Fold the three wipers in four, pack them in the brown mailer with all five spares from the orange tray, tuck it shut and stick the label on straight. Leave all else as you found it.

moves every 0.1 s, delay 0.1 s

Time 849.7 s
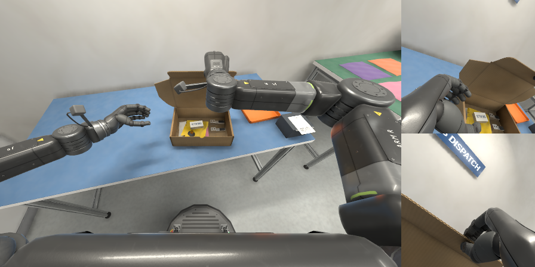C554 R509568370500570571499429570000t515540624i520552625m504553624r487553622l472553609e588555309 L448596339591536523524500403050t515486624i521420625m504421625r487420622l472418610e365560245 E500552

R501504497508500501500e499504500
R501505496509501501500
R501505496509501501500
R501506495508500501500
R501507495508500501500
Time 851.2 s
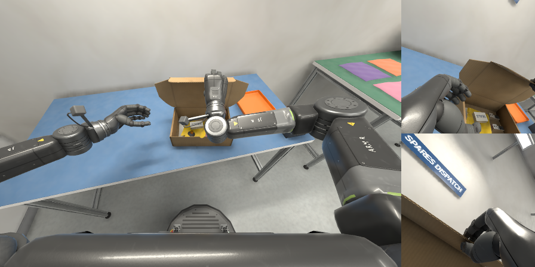C554 R509575366499535594500406535000t515540624i520553625m504553624r487553622l472552609e587566309 L448597339590536523524500403050t515486624i521420625m504421625r487420622l472418610e365560245 E500552

R501511500508500501500e495510500
R501510500508500501500
R500511501507500500500
R500510502507500500500
R500511502507500500500
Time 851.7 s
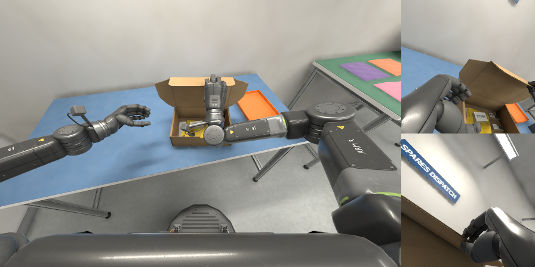C554 R509578366499521598500402521000t515540624i522553625m504553624r487553622l472552609e585570309 L448597339590536523524500403050t515486624i521420625m504421625r487420622l472418610e365560245 E500552

R500510501507500501500
R500510502507500501500
R500510502507500500500
R500510503508500500500
R500510503508499500500
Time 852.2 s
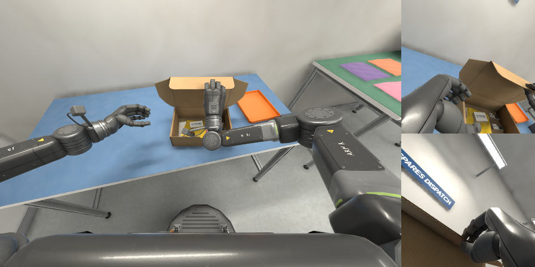C554 R509581366499509600500400509000t515540624i522553625m504553624r487553622l472552609e583575308 L448597339590536523524500403050t515486624i521420625m504421625r487420622l472418610e365560245 E500552

R500510503507499500500e496515497
R500510503507500500500e496517496
R500510504507500501500
R500509504507500501500
R500508503505499500500e495512496
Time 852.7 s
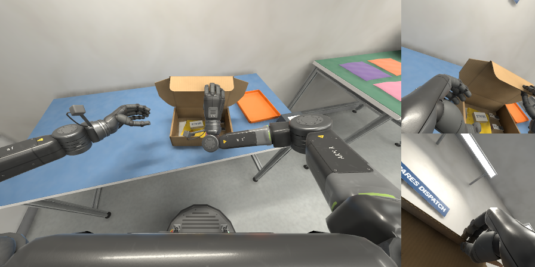C554 R509584367499494600501400494000t515540624i522553625m504553624r487553622l472551609e580580307 L448596339590536523524500403050t515486624i521420625m504421625r487420622l472418610e365560245 E500552

hold
R501503501500500500500
R500502501
hold
R500502501498499500500
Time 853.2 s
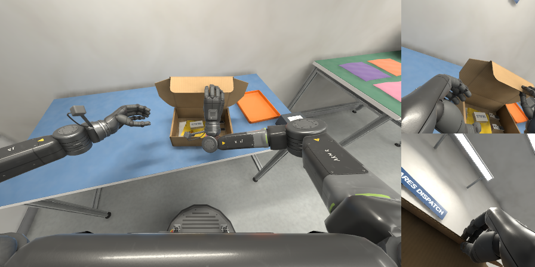C554 R509586368500489599500401489000t515540624i522553625m504553624r487553622l472551609e579584306 L448597339590536523524500403050t515486624i521420625m504421625r487420622l472418610e365560245 E500552

R500499501493500500500
R500496501486500500500
R500491500483500500500
R500489498483500500500t504525488m500493496l500499500
R500488498483500500500e510486502
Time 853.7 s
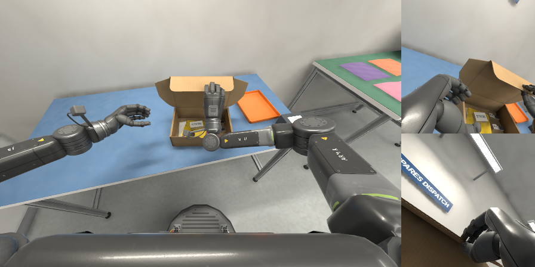C554 R509584368500502600500400502000t515540624i522553625m504553624r487552622l472551609e582582306 L448597339591536523524500403050t515486624i521420625m504421625r487420622l472418610e365560245 E500552

R500487499483499500500t503520492i498491496m500495497r501497499e509484502
R500488500484499500500t501507498i499497499m500498500r500499500e508485502
R500489500486500500500t500499500i500501500m500501500r500501500l500501500
R500491500489500500500i501502500m500502500r500502500l500503500
R500492500492500500500i501500500m501500500r500500499l500501500
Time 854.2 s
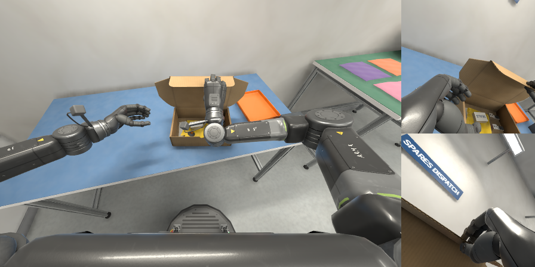C554 R509579367500530596500404530001t515538625i522554625m504554624r487553622l473551609e587575307 L448596339591536523524500403050t515486624i521420625m504421625r487420622l472418610e365560245 E500552

R500494501494500500500i501500500m501500500r500501500l500501500
R501495501496500501500t500497500i500503500m500504500r500503500l500504500
R501496500497500500500t500489500i500511500m500512501r500509500l499513500
R502498500499500500500t500484500i501518499m500517500r501513499l499516500
Ri498519499m500514501r500519500l500513501
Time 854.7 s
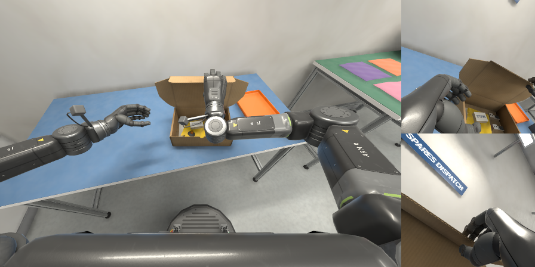C554 R508577367499537593500407537010t515535624i522559625m504560624r487558622l472557609e588573307 L448596339590536523524500403050t515486624i521420625m504421625r487420622l472418610e365560245 E500552

Ri498508500m500506500r501515499l500511500
Ri498500501r500508500
R501499499i500497501r500499500l500504499
hold
R501498498t500497500i500502500m500502500r500499500l500503500 Lt500497500i500502500m500503500r500503500l500501500
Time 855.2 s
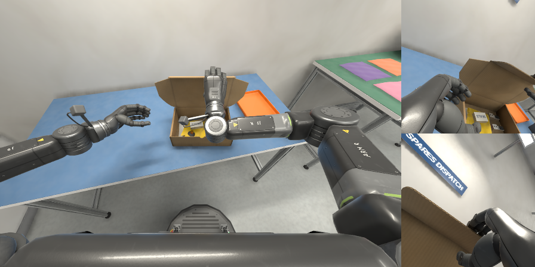C554 R509577367499537593500407537036t515522624i521573625m504572625r488575621l472575609e588572307 L448596339591536523524500403050t515486624i521420625m504421625r487420622l472418610e365560245 E500552

R500494493t500497500m500503500r500501500 Lt500495500i500505500m500505500r500505500l500503500
R500489487
R500486482i500501500e501494501 Lt500496500i500502500m500501500l500504500
R502487481t500499500e501493501 Lt501486498i500506499m500503499
R504491482 Lt500498500i500501500m500501500
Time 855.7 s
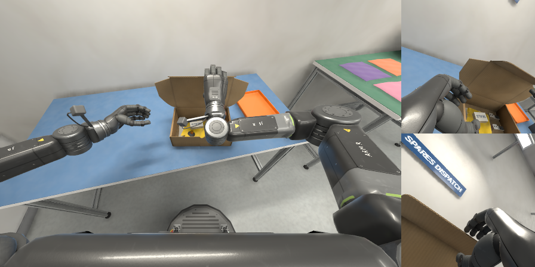C554 R508573362499537593500407537041t515519624i521575625m504575625r488575621l472577609e588572307 L448597339590536523524500403040t515480624i521425625m504425625r487425622l472422610e365560245 E500552

R506496485499500501500 L501499500t500503500
R508498486499499503500 L500499501m500499501
R512500486498497505500 L499499503501500499500
R516501486497496507500 L498499504501500498500
R520502487496495510500e525501486 L497499505501499498500
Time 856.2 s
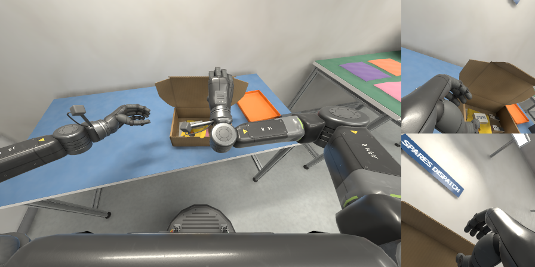C554 R511572355496539592502408539042t515518624i521575625m504575625r488575621l472577609e592572305 L448597339591536523524501403039t515480624i521426625m504426625r487425622l472423610e365560245 E500552

R524502488496494512500e530500482 L495498507502499498500
R527503490495493514500e535499477 L494499509502499497500
R530504492494493515500 L494500510502499497500
R531504493493492516500 L494499511502499497500
R531506495493491517500 L494499512502499496500
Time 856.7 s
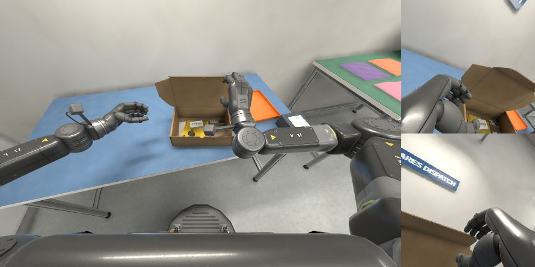C554 R523574350476544587518414548042t515518624i521575625m504575625r488575621l472577609e607572296 L445596344592530525526502403040t515480624i521426625m504426626r487425622l472423610e366566245 E500552

R531506498493491517500r500499500l500499500 L494499512502499496500
R529506501494492516500t500505500i500497500m500499500 L494499511502499496500
R527506504494493515500t500501500i500499500e527489465 L494499511502499497500e503510504
R526507506494493515500 L495500511502499497500e503509505
R527508508494493514500 L495499513502499497500
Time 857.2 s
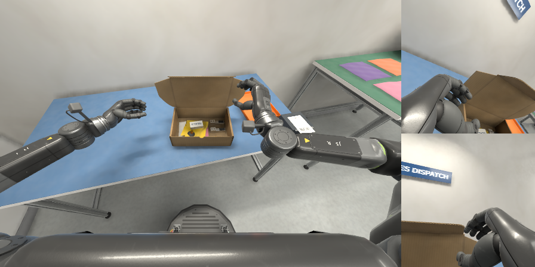C554 R534577349455544578531426560038t515521624i521573625m504575625r488575621l472577609e624569277 L442596349593524527527503404040t515480624i521426625m504426626r487425622l472423610e367573245 E500552

R528509510495493514500 L496500512502499497500
R528509511495493514500 L496498512502499496500
R528511512494493514500 L495499513502499496500
R527511511494493514500 L495499513502499496500
R522509510495494512500 L496499511
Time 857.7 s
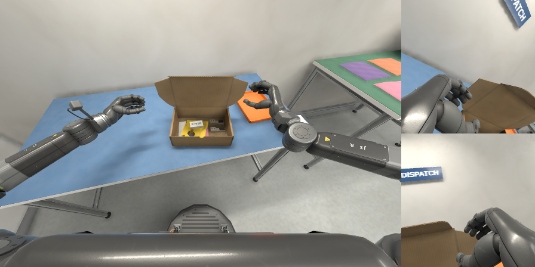C554 R547581354436538567539441571040t515520624i521574625m504574625r488575621l472577609e632566263 L439596355594518529528505404040t515480624i521426625m504426626r487425622l472423610e369578248 E500552

R515507508497495509500 L497500509501499498500
R510505507497496507500e501509492 L498499508501499498500
R510506507497497507500e499522488 L498500507501499498500
R511505507497497508500e496533485 L497498507501499498500
R512506507497496508500e494537484 L498498508502499498500
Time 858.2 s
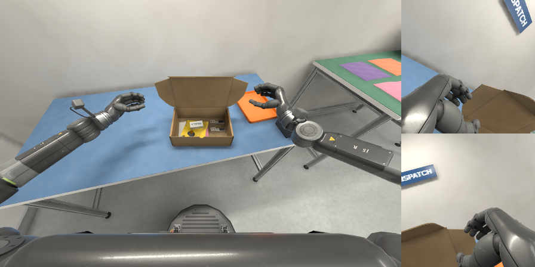C554 R555585358424530558541454578040t515520624i521574625m504574625r488575621l472577609e634570257 L437596361594513531530506405040t515480624i521426625m504426626r487425622l472423610e371582251 E500552

R513506508497496508500e492537486 L498499509
R514507510497496510500e488538489 L497499512502500498500
R514509513496495512500e484539493 L497499515502499496500
R513511518494493514500 L498499518502499495500
R511511523493492516500 L498500521502499495500
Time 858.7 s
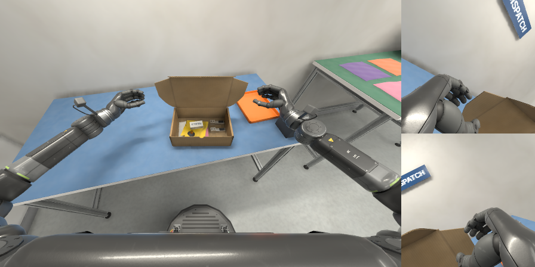C554 R561589363415520549541466585040t515520624i521574625m504574625r488575621l472577609e629588251 L436595366594507532532508405040t515480624i521426625m504426626r487425622l472423610e374586254 E500552

R508511526494492516500e477528517 L499500523503499496500
R506510528494493516500 L501500523503498496500
R504509527495494514500 L503499521502498496500
R503507525495494511500e486505526 L505499518502499496500
R501505521497496508500e490499523 L506499513502499497500
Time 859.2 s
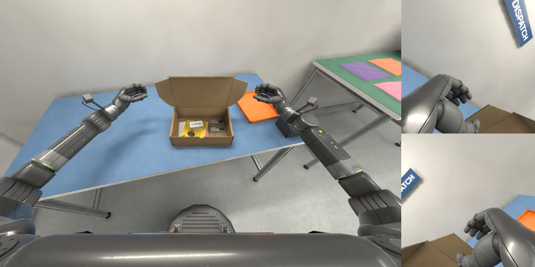C554 R564594376407501536536486592040t515520624i521574625m504574625r488575621l472577609e618601259 L436595377594499534534509406040t515480624i521426625m504426626r487425622l472423610e380593262 E500552

R500502518498498505500 L508499509
R494501512 L511498505
R488499508e496497511 L516499503
R481499504e498497509 L520499502
R477498502e498498508 L523499502
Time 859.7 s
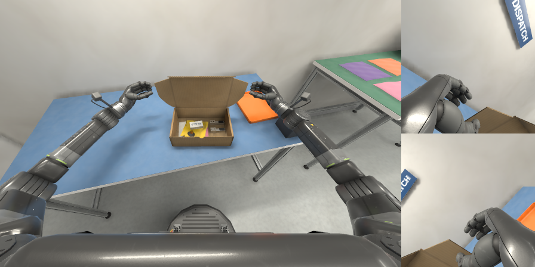C554 R562595382406496533533490594040t515520624i521574625m504574625r488575621l472577609e614601268 L441595381594497535535510407040t515480624i521426625m504426626r487425622l472423610e385596267 E500552

R475499500e496500506 L524499502
R475498499e495501506 L523498501
R482499498e496500504 L516498500
Re498501502 L508499498
L501499499
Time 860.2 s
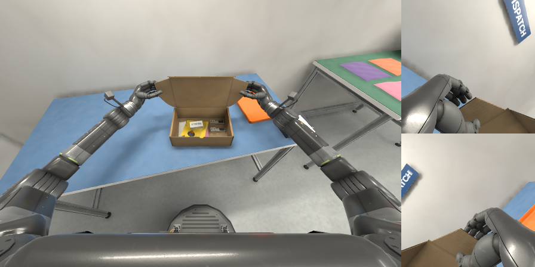C554 R550595383406496534534490594040t515520624i521574625m504574625r488575621l472577609e612600271 L451595383594497535535510407040t515480624i521426625m504426626r487425622l472423610e389599270 E500552

R500499499
hold
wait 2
R499499499
hold
L499499499
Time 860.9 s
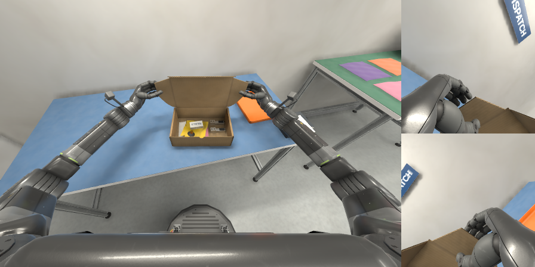C554 R550595383406497534534490594040t515520624i521574625m504574625r488575621l472577609e612600271 L452595383594497535535510407040t515480624i521426625m504426626r487425622l472423610e389599270 E500552

hold
hold
hold
R502499499500499500500t500503500i500496500m500497500r500496500l500496500 L501498498t500497501i500503501m500504500r500504500l500503500
R503499499499499500500t500504500i500495500m500496500r500495500l500494500 L501498497499499499500t500496500i500504500m500506499r500505500l500504500
Rt500504500i500495500m500496500r500495500 L501499497t500496500i500505500m500506500r500505500
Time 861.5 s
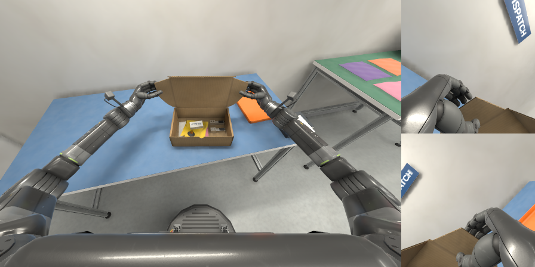C554 R550595383406497533533491594036t515521624i521572625m504573625r488572621l472574609e612600271 L452595382594497535535510407037t515479624i521427626m504428626r487427622l472425610e389599270 E500552

Rt500504500i500495500m500496500r500495500l500495500 L501499498t500495500i500506500m500505500r500506500l500504500
R500498499t500504500i500495500m500496500r500495500l500495500 Li500505500m500505500r500506500l500504500
Rt500504500i500495500m500496500r500495500l500495500 Lt500496500i500506500m500505500r500506500l500505500
Rt500504500i500495500m500496500r500495500l500495500 Lt500496500i500506500m500505500r500506500l500506500
Rt500504500i500495500m500496500r500495500l500495500 Lt500496500i500506500m500505500r500506500l500506500
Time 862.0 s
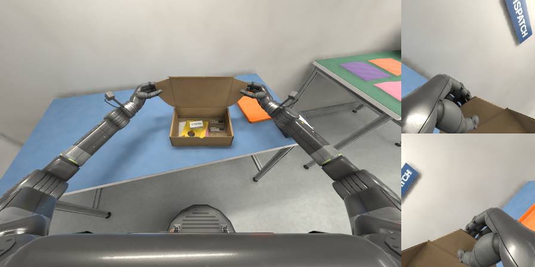C554 R551595383406497533533491594023t515527624i521564626m504566625r488564621l472566609e613599271 L452595382593496536536509407022t515473624i521436626m504437625r487436622l472432610e389599270 E500552

Rt500504500i500494500m500496500r500495500l500495500 Lt500496500i500506500m500505500r500506500l501506500
Rt500504500i500494500m500496500r500495500l500495500 Lt500496500i500506500m500505500r500506500l501506500
Rt500504500i500494500m500496500r500495500l501500500 Lt499496500i500506500m500505500r500506500l500506500
Rt500505500i500494500m500496500r500495500 Lt499495500i500506500m500505500r500506500l500506499
Rt500505500i500494500m499496500r500495500l500502500 Lt500495500i500505500m500505500l500506499
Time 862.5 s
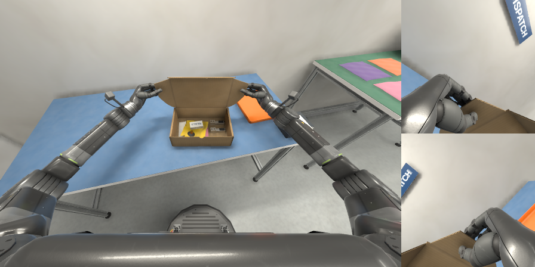C554 R551595383406497533533491594010t515533624i521555626m505560625r488557622l473561609e613599271 L452595382593496536536509407007t515467624i521445626m504444625r487446622l472441610e389599270 E500552

Rt500505500m499496500r500495500 Lt500495500i500504499m500504500l500503500
Rt499505500m500495500r500501500 Lt501495498i500504498m500501499r501503499l500501500
Rt499500500m500495500r500502500 Lt502486495i499507497m500502498r501504498l501502500
Rm500495500 Lt503479491i499510495m500504497
Rt500508498i500493498m500500499r500499499l500499500 Lt502478491i499511495l501503499
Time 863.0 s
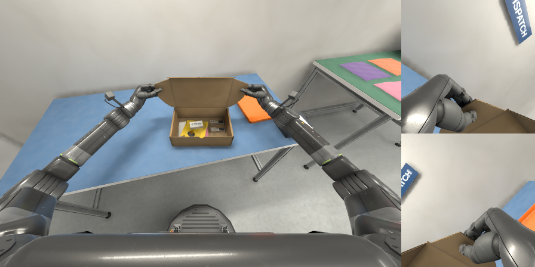C554 R551595383406497533533491594002t515536625i521552626m504553625r488555622l472563609e613599271 L452595382593496535536509407000t515464624i521450625m504448625r487448622l472444610e389599270 E500552

Rt502517494i499490496m500499498r500498499 Lm501505498
Rt503525490i498486494m501497497r500497499
Rt502524490i498486494m501496498l500499500
Ri499485494
Rt503522491r501497499l500499500
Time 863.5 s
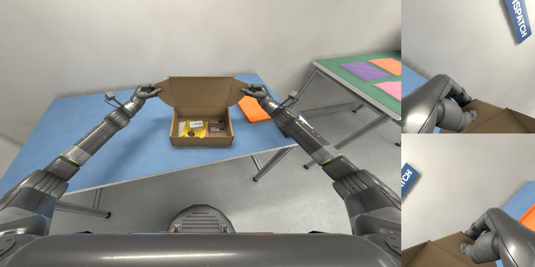C554 R550595383406497533533491594000t515539624i520551626m505553624r487554621l472561609e613599271 L452595382593496535536509407000t515463624i521450625m505449625r487448622l472445609e389599270 E500552

Rl500499500
Rl500499500
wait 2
R500499497500504501500 L500499497500497500500
R498499494500510501500 L501499494500491499500
R497500491501515501500 L501500490500486499500
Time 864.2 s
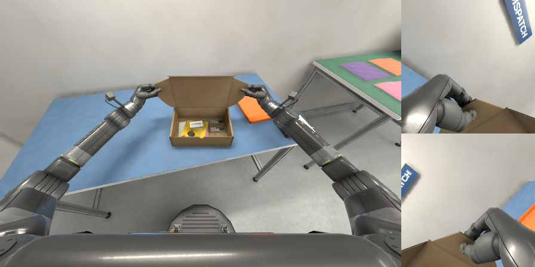C554 R550595383406497534534491594000t515538624i521551626m505552624r488553621l473560609e613600271 L452595382593496536537509407000t515463624i521450625m505449625r487448622l472446609e389600269 E500552

R496500490501516501500 L502500489499485499500
R496500491500514502500 L502500490499487499500
R496499492500512502500 L503500492500488498500
R497499493500512501500 L503500492500489498500
R496499492501511501500 L504500492500490498500
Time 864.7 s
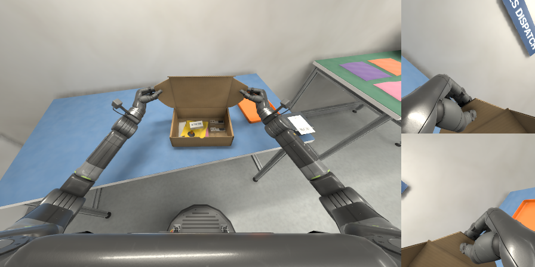C554 R550595380417495556556493582000t515538624i521551626m505552624r488553621l473560609e606611263 L452595379581495558558508419000t515463624i521450625m505449625r487448622l472445609e398613261 E500552

R496499492501510501500 L504500492500490499500
R496499492501510501500 L505500492500490499500
R496499493500510501500 L505500492500491499500e524516491
R495499493500509501500m500498499r500498499l500499500 L506500493500491498500
R495499493500509501500 L506500493500491498500
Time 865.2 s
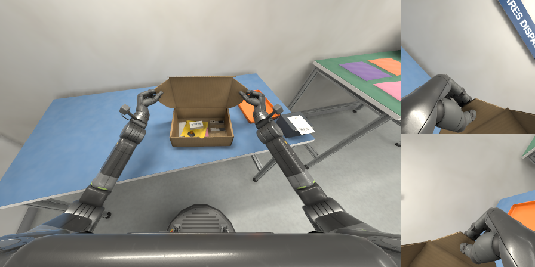C554 R548596377428494569569493572000t515538624i521551626m505552624r488553621l473560609e596620257 L453596376571494570570508429000t515462624i521450625m505449625r487448622l472445609e410623255 E500552

R494499493501508501500 L506499493499492498500
R494499493501508501500 L506499493500493499500
R494499494500507501500 L507499493500493499500
R495499495500506501500 L506500495500495499500
L504499497
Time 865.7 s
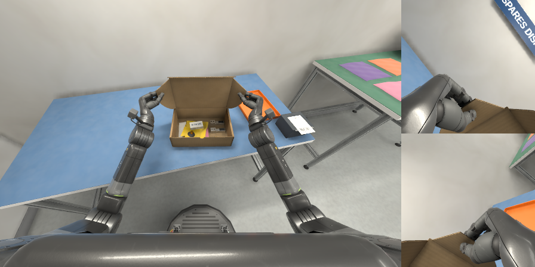C554 R547596374438493578578494562000t515539624i521551626m505553624r488553621l473559609e585627254 L455596373560493579580506440000t515462624i521450625m505449625r487448622l472445609e423629251 E500552

hold
Lt502481493i499511496m500505497r501504498l500502499
hold
L503499499
R496499498500501500500 L505499498500499499500
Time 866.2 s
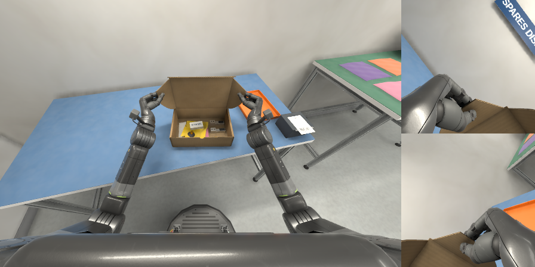C554 R547596374439492579579494561000t515539624i521551626m505553624r488553621l473559609e582628253 L455596373560493580580506441000t515463624i520450625m505449624r488448622l472446609e425630251 E500552

R493499497500502500500 L507499497500497499500
R492499496500503500500 L508500497500496499500
R492499496500504500500 L509500497500496499500
R492499496500505501500 L509500497500496499500e519504497
R492499496500505501500 L509500496500495499500e518503497
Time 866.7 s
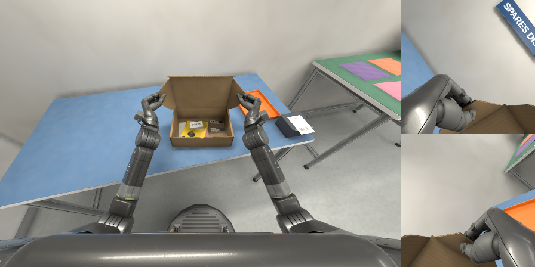C554 R545596373443492582582494557000t515539624i521551626m505553624r488553621l473559609e577630252 L457596372555492583584505446000t515462624i520450625m505449624r488449621l472447608e432632250 E500552

R492499496500505501500 L509500496500495499500i500512495r500502499l500500501e519503497
R492499496501505500500 L510500497500495499500e519502497
R491499496501505500500 L510500497500496499500e518502498
R491499496500505500500 L510499497500496499500e517501498
R491499497500504501500 L509500497500496499500i498511495l500501500e516501498
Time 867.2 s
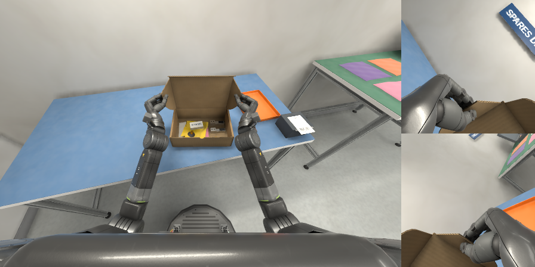C554 R542596371451492587587495549000t515539624i521551626m505553624r488552621l473559609e567632250 L460596370547492588588504453000t516462624i522450625m505449624r488449621l472447609e441633248 E500552

R491499497500504501500e484501499 L510499498500496500500e515500499
R491499497500504501500t504522491i499484493m499498500r500498499l500499500e487501499 L510499498500496500500e514500500
R491499498500504500500e489501500 L510499498500496500500e513500500
R490499498500504500500e489500501 L510500499501496499500l500501500e512500500
R490499498500504500500e489500501 L510499499501497499500e512499501
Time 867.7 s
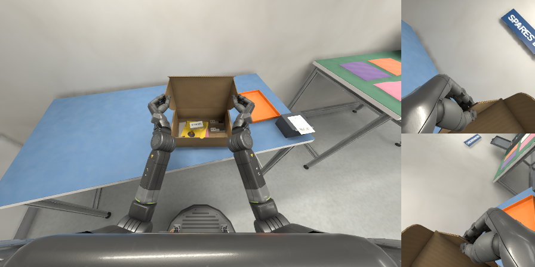C554 R539596370458492591591496541000t515539624i519552626m504553625r488552620l473558609e559633249 L463596369539492592592504461000t516463624i521450625m505449624r488449621l472448609e448633247 E500552

R490500499500503501500i500482493l500499500e490500501 L510499499500497499500e510499502
R490500499500503500500e491500502 L510499500500497500500e509499503
R490499499501503500500i499484493m501498499e493499503 L511499500500497500500e507499504
R489498500501503500500t502523490i497486494l500499500e494499504 L511499500500497500500t501480492r500501500l500501500e506499504
R489498500501502500500t500523490i494488495r500500501e495499505 L511499501500498499500e505498505
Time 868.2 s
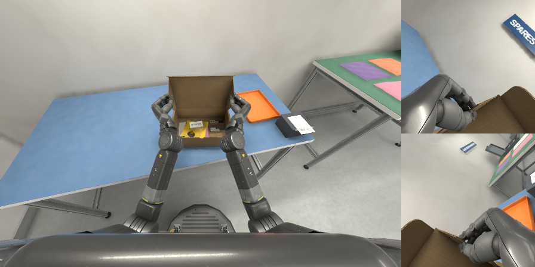C554 R537596369466491594594497534000t519537625i527550625m504552625r488551620l473557609e554633249 L466596368532491594595503468000t516463624i521449625m505449624r488450621l472449609e453633248 E500552

R489498501500501500500e497499506 L512499501501499499500e502499505
R489498501t499522491i495485494r500499499l500499500e501499506 L512499501e499499506
R489498501500499500500i499482493m500495498r501496498e503499506 L511499502e496499505
Re503499504 L509499502500502500500e497499504
Ri494483493r500498499l500499500
